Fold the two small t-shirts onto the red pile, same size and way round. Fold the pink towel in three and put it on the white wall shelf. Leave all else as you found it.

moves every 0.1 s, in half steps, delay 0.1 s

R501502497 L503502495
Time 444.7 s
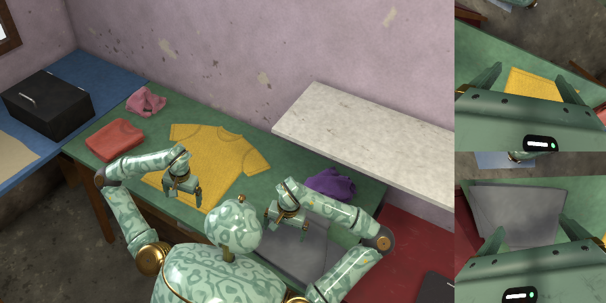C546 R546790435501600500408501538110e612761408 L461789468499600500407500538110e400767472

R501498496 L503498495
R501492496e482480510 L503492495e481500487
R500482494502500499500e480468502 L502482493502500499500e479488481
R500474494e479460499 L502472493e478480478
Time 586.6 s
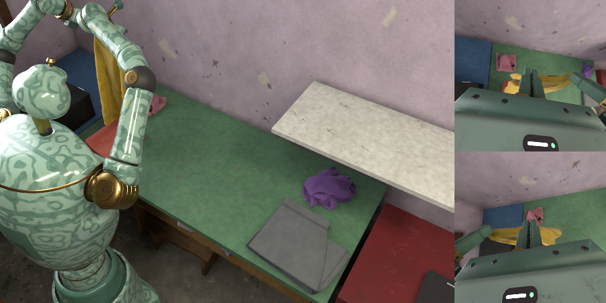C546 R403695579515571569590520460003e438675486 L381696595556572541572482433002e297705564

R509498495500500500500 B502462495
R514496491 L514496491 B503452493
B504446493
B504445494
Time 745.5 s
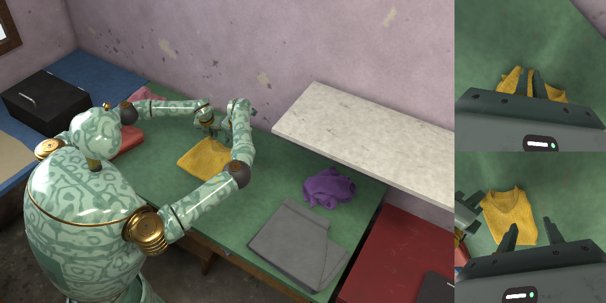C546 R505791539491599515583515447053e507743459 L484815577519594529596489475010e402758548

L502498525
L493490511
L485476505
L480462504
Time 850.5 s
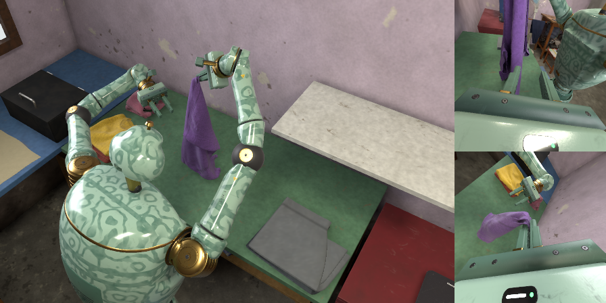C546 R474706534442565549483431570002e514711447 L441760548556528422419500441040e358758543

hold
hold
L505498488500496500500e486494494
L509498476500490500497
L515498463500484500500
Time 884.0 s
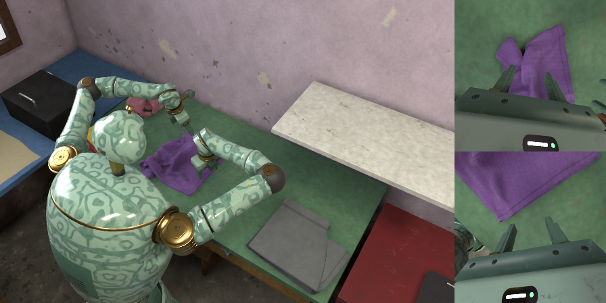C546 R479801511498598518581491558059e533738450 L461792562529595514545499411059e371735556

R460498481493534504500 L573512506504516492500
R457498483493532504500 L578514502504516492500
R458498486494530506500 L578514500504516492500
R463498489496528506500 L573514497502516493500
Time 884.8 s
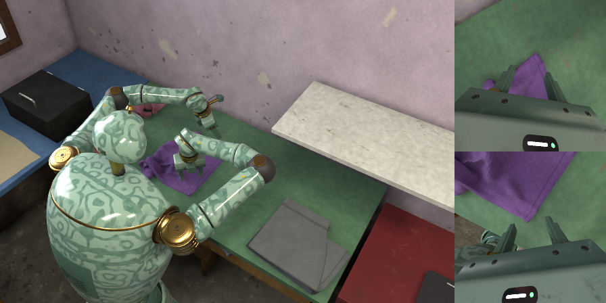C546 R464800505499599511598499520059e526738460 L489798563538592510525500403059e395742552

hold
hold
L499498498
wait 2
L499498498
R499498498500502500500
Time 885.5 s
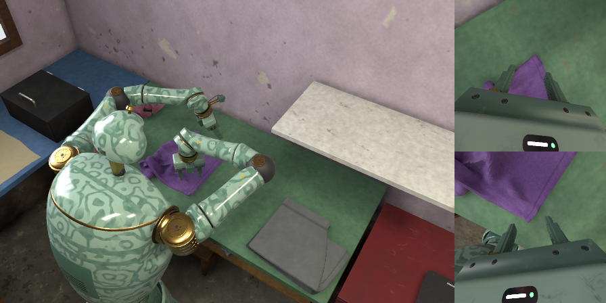C546 R464800505498599510598499520059e526738461 L490798563539591510524501403059e396743552

L499498498
hold
hold
R497510499498500501500 L504512499
R495524497498500501497 L510526499499500503497
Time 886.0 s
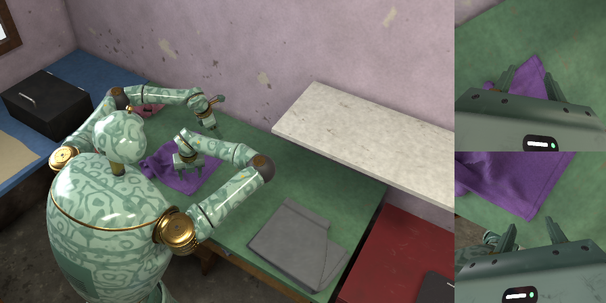C546 R464800505499599510598500519059e526738461 L490798562539591511524501403059e396743552

R493536498497500499500 L516542497497500505500
R493544498496500499497 L520552496499500504497
R493550498496500499500 L520556496499500503500
R493548498496498499500 L522556497499500503500
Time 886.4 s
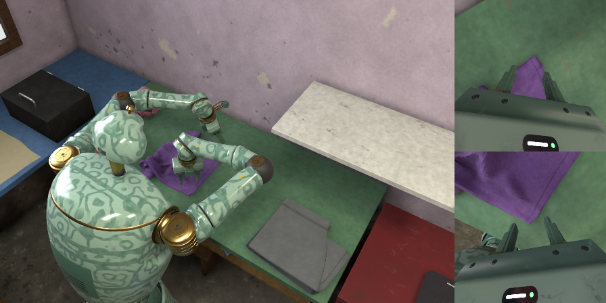C546 R463808505499600507598500519053e525743463 L493807562537593509524500403053e402748550

R493544498496498499500 L520550498499500504500
R495536497498500501497 L516542497499500504497
R495528497498502501500 L511534496
R495518497 L508522498
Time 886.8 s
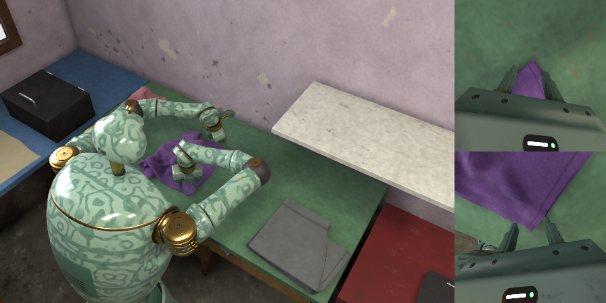C546 R461818505499600504598500520050e523749466 L498818561534594508524500403050e409755547

R497508499 L504510499
hold
hold
hold
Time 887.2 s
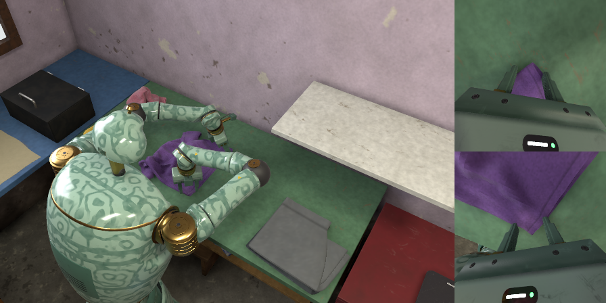C546 R461820505499600504598501519050e523750467 L499821561534594508524500403050e410757546

L498498501
R499502498 L500500500
hold
R500502500 L499502498
R500502500 L500502500
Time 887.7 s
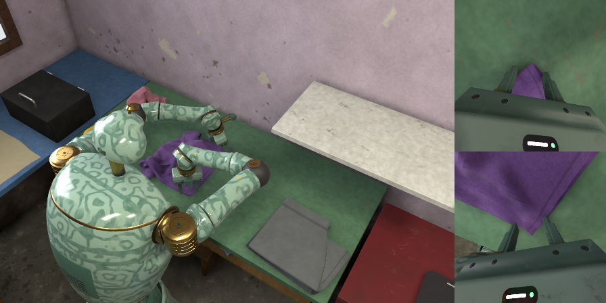C546 R461821504499600504598501519050e523751467 L499822561534594508524500403050e410757546

R497502499 L500504500
R499502498
R500504500 L502502499
R500502500500500500490 L502502499500500500490
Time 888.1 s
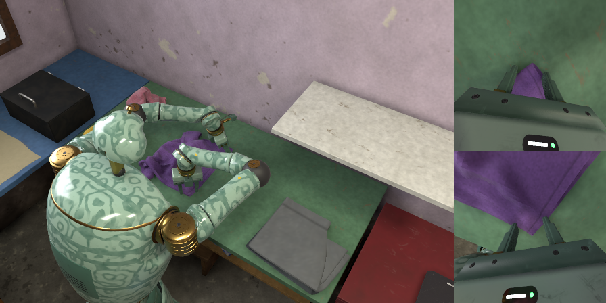C546 R461821505499600504598500519050e523751467 L499822561534594508524500403050e410757545

R502502499500500500490 L499502498500500500490
R503502501500500500490 L499504496500500500490
R503502503 L498504494
R504502505500500500494 L498504492501500502494
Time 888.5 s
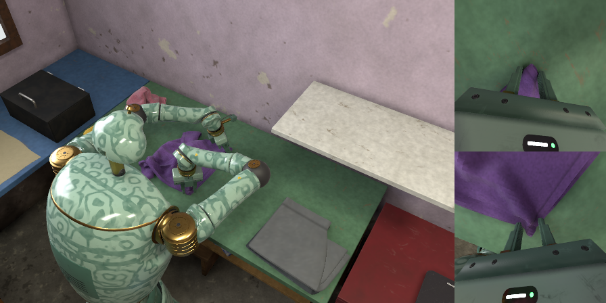C546 R461822505499600504598500519032e523751467 L500823561534594508524500403032e411758545

R506502504 L498504492
R506502504500500500491 L498504492500500500492
R506502504
R504502505498500501494 L496504495500500500493
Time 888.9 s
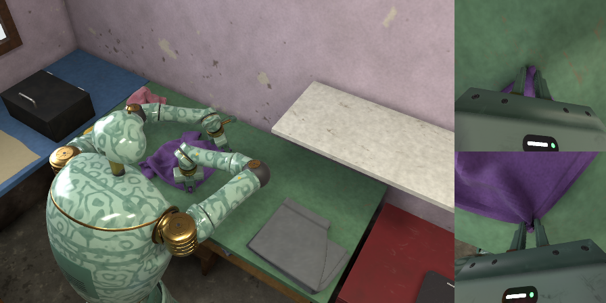C546 R462822506499600504598500519017e523751466 L499823560534594508524500403018e410757545

R506502504 L496504493
R505502503500500500494 L498506492501500502494
R505502503500500500494 L498506494501500502494
R503502503 L498504494
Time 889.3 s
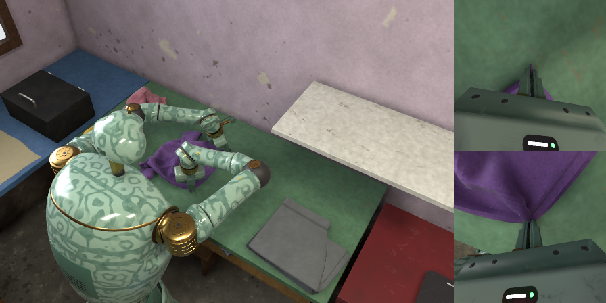C546 R463822507499600503598500519003e523751466 L499823559534594508525500403004e410757546

hold
L499506496
hold
hold
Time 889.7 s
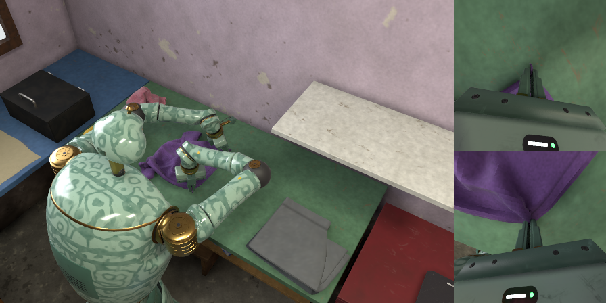C546 R464822507499600503598500519003e523751466 L499823558534594509524500403004e409757546

hold
hold
R497486503503498501500 L495490504
R494468508 L490472509
R490448509501496502500 L486446515499498498500
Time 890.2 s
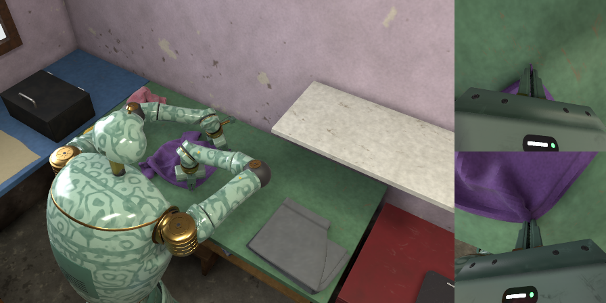C546 R463820507498600504598501520003e523750466 L498822559533594508524500403004e409757546

R487432511501496504500 L482430516501498496500
R487426511502496506500 L479426519501498496500
R490428509502496506500 L478428518
R494430508503496503500 L478428516499498498500
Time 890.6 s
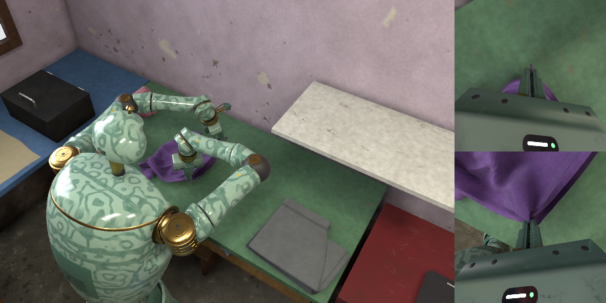C546 R461805510495600505597504523003e523743466 L494807563536593509526500403004e404749549

R494428508503494503500 L476428516501498496500
R496428506503492503500 L473428513501496496500
R499430504504492505500 L473428513499492496500
R505430503506490504500 L472428511498488494500
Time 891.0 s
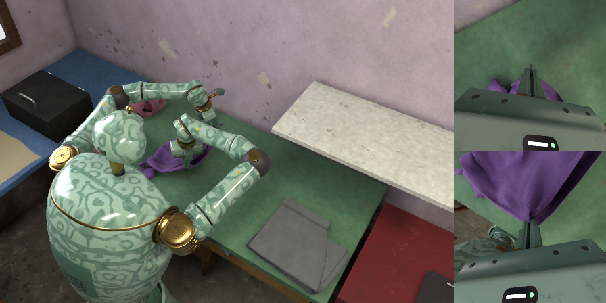C546 R460789511492599507596506528003e522735464 L488791566538592510529499404004e397741551

R508428504509486501500 L470428510498484492500
R509426501509484501500 L468426510496482493500
R513426500509484501500 L466426511496482493500
R516428499509486501500 L465428509498482492500
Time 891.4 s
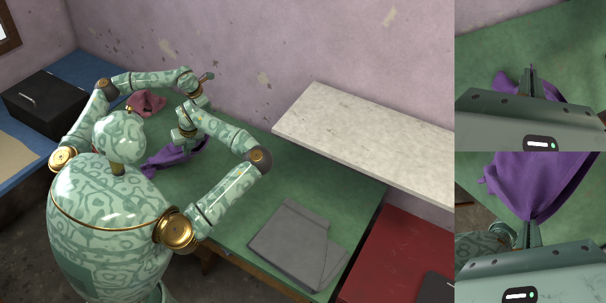C546 R462773512489599512592506538003e523727459 L482775569542590513540495409004e388733552

R516428499509486501500 L463428510498482492500
R516430497509484501500 L463430510498482494500
R518432496509484501500 L463430508496482495500
R520432496509484501500 L464432505496482493500
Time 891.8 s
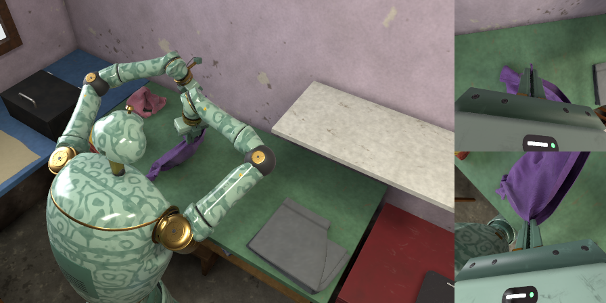C546 R466757512486597517587504549003e524721453 L474759572544588518552491415004e380726552

R518434496509486501500 L464434505498482492500
R513438496509486501500 L464438505496482495500
R513440494508484499500 L463440503494480496500
R515440493508486498500 L463440495491478497500
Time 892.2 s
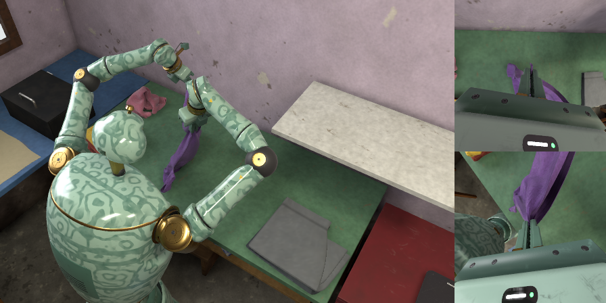C546 R469743511482596522580501559003e524715448 L466745573546586522563486424004e373720550

R516440491508486498500 L458438486489478497500
R515440489508486498500 L453438477487478500500
R515440487508486498500 L450440470485476501500
R514442485507486496500 L450442462485476501500
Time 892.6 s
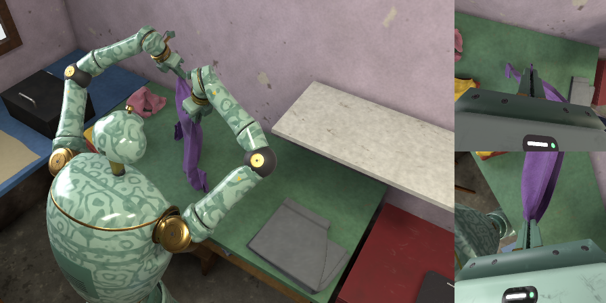C546 R473730509481595525573496568003e523710443 L456731570543587522575478437004e368713547

R513444483507486496500 L448446456487478500500
R512450484506484498500 L445450453487478500500
R507456483506484498500 L446456450485478501500
R505464484507486496500 L447464448485476501500
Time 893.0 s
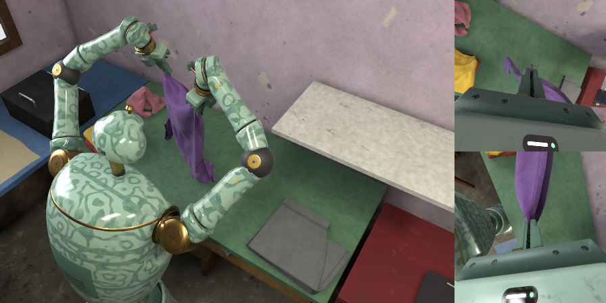C546 R476718506479594528565492576003e521705439 L445720560540589520585472454004e361707542

R501472485507488496500 L449472447485478501500
R494482483500490500500 L451480446483482506500
R489488478495492504500 L452488444480484509500e484492490
R487492473494494506500 L454492441480486511500e485494492
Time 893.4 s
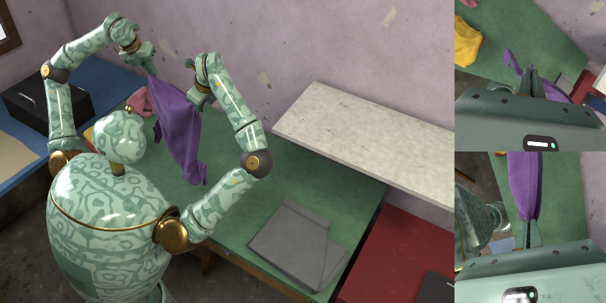C546 R475713502478593528558489581003e520703436 L434714549535592516591470472004e354703538

R483492468492496507500 L451492438478488511500
R479492461489496506500 L451492432478488511500
R474494458489496506500 L452494431478488511500
R474496460491496505500 L456496434480490511500
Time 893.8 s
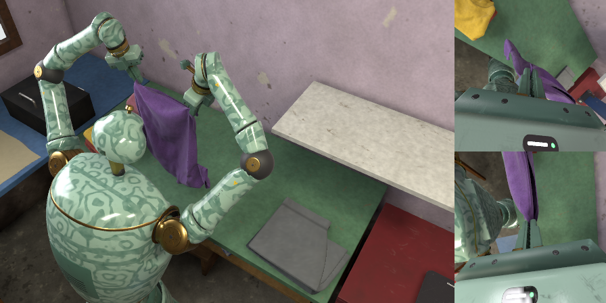C546 R471711494473594521555497583003e520702434 L423712535527596504595473486004e350702536

R478496465493496504500 L463498443482490510500
R481498473495498504500 L473500456486492509500
R486498482497498503500 L481500468491496505500
R492498490 L490498482495498504500
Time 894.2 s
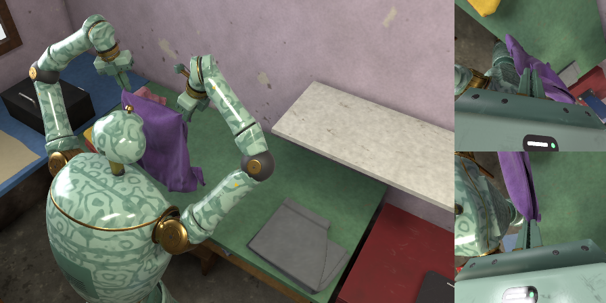C546 R467711487470594516553503585003e520702433 L416712523522598495598478496004e347701534

hold
R499500498
hold
L500500500
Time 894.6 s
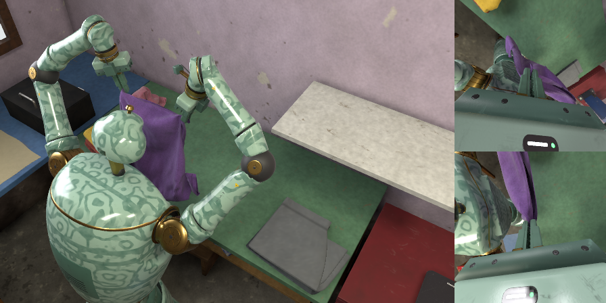C546 R466711487469594515553503585003e520702433 L415712522520598494598479497004e346701534

hold
L500500500
hold
hold
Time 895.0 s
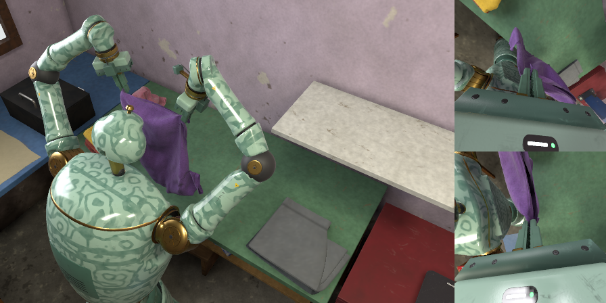C546 R466711487469594515553503585003e521702433 L415712522520598494598479497004e347701534

L499500498
hold
hold
hold
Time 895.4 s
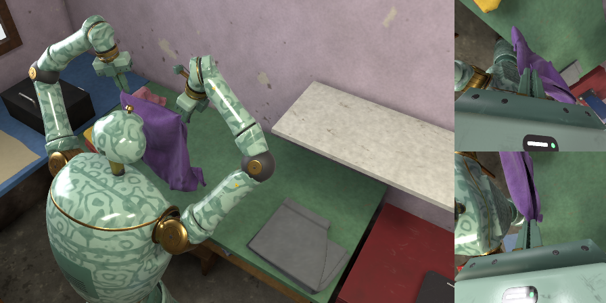C546 R466711487469594515553503585003e521702433 L415712522520598494598479497004e347701534

hold
hold
hold
hold
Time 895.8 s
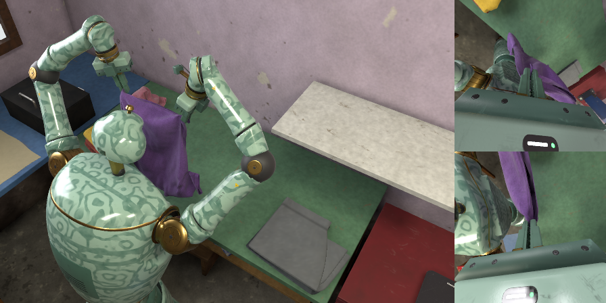C546 R466711487469594515553503585003e521702433 L415712522520598494598479497004e347701534

hold
hold
hold
hold
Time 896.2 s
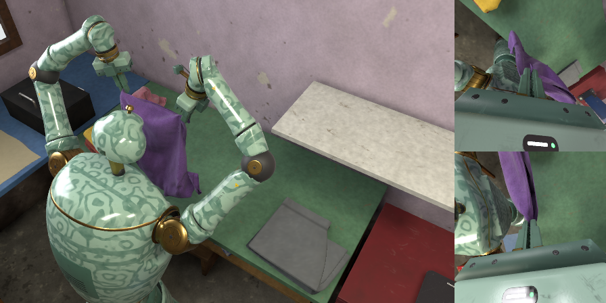C546 R466711487469594515553503585003e521702433 L415712522520598494598479497004e347701534

hold
hold
hold
hold
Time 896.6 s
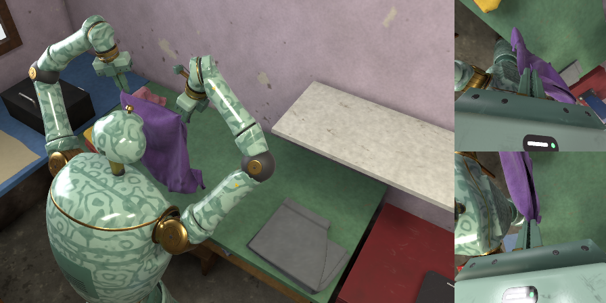C546 R466711487469594515553503585003e521702433 L415712522520598494598479497004e347701534

hold
hold
hold
hold
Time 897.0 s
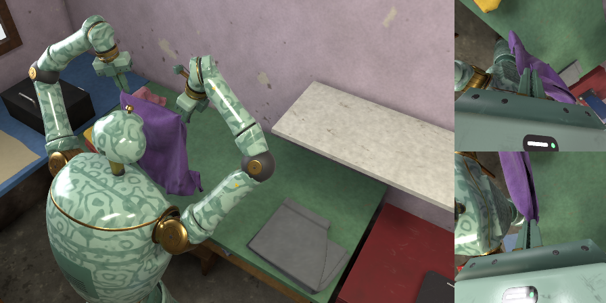C546 R466711487469594515553503585003e521702433 L415712522520598494598479497004e347701534

hold
hold
hold
hold
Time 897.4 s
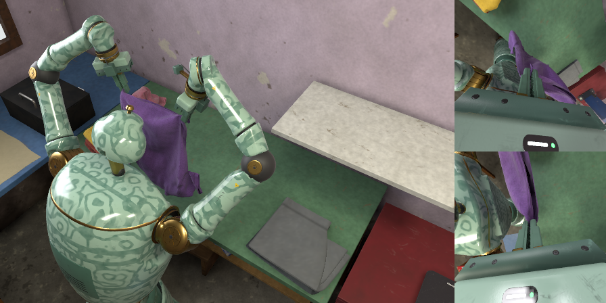C546 R466711487469594515553503585003e521702433 L415712522520598494598479497004e347701534

hold
hold
hold
hold
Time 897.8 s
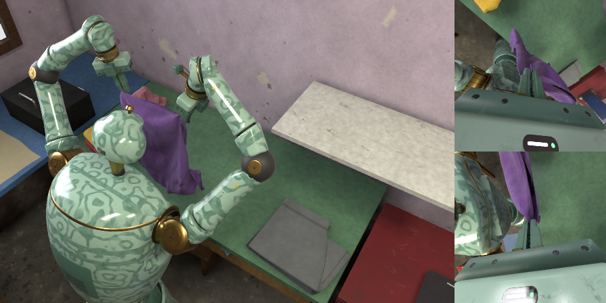C546 R466711487469594515553503585003e521702433 L415712522520598494598479497004e347701534

hold
hold
hold
hold
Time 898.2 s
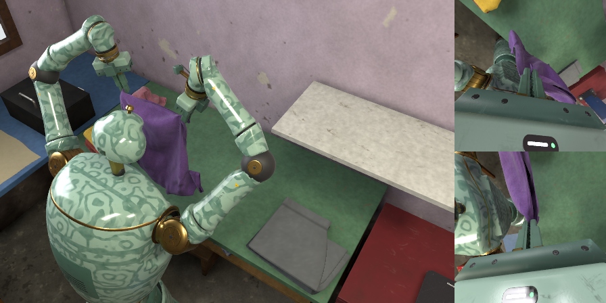C546 R466711487469594515553503585003e521702433 L415712522520598494598479497004e347701534

hold
hold
hold
hold
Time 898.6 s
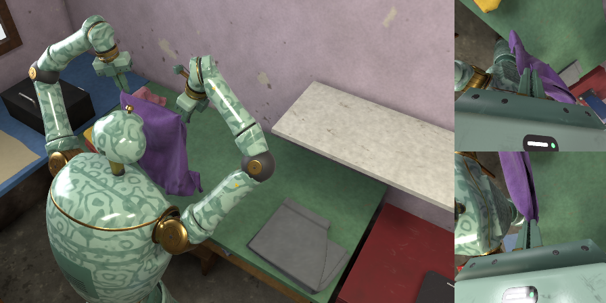C546 R466711487469594515553503585003e521702433 L415712522520598494598479497004e347701534

hold
hold
hold
R501512504501498497500 L499514503501502497500
R502528508503498495500 L499530509503502497500e498528526
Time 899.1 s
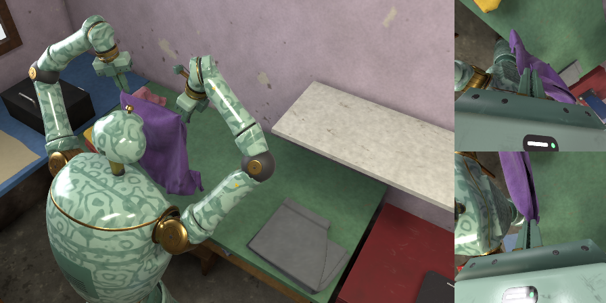C546 R466711487469594516553503585003e521702433 L415712522521598494598479497004e347701534

R507544515504496494500 L501544516503502497500e496538533
R511554522506494492500 L504554520505504496500
R514556523508496491500 L509556522507504496500
R512552525508496491500 L511552526507502496500
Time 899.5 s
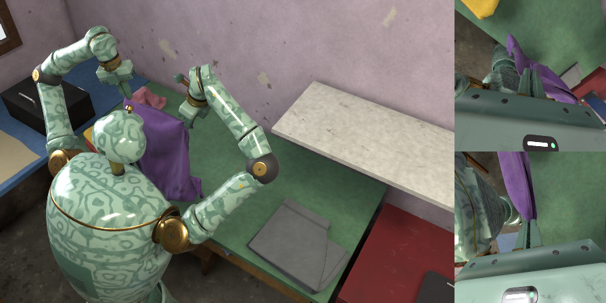C546 R468722491474595518550497587003e524706434 L416723526523597497597477493004e345709540

R518548530507498489500 L516548530507500496500
R522546535507500489500 L520544536507500496500
R525542538506500492500 L525542538508500498500
R529542539506500492500 L528542541510500497500
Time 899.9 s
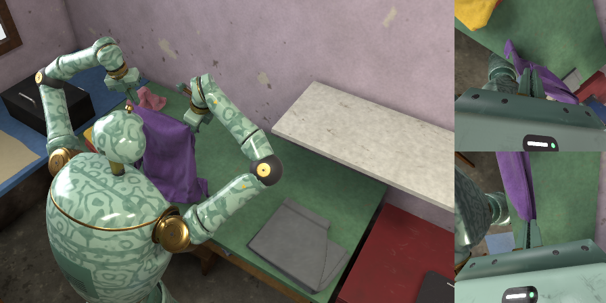C546 R472733498481595523548489587003e527711436 L420734533526596502596474491004e344716544

R532540540508500491500 L531540543509500495500
R530540541508500491500 L531538543509498495500
R528540541506500492500 L530538541509498495500
R530542541506502492500 L530540541507500496500
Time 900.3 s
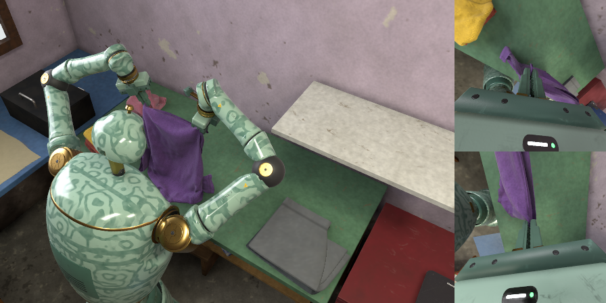C546 R479742508486595528547482586003e529715438 L427743543529595508595472490004e345720547

R529542539506502492500 L528540541507500496500
R527542538506500494500 L528542539508500498500
R524542536506500494500 L525542538506500498500
R527542538506502492500 L527542538505498496500
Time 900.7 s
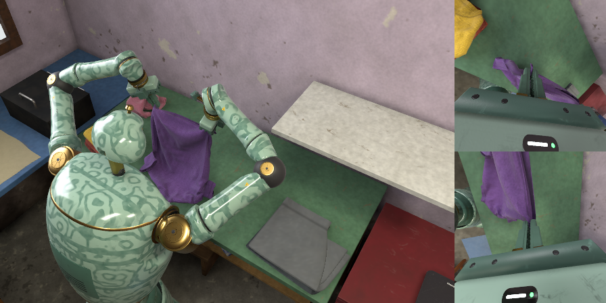C546 R486752517491595531547476585003e530720442 L433753552531594513595471488004e348725550

R526542540506502492500 L528540539507498496500
R525542538506500492500 L526540540508500498500
R526540536506500492500 L526542540506500498500
R527542538506502494500 L527542538505500496500
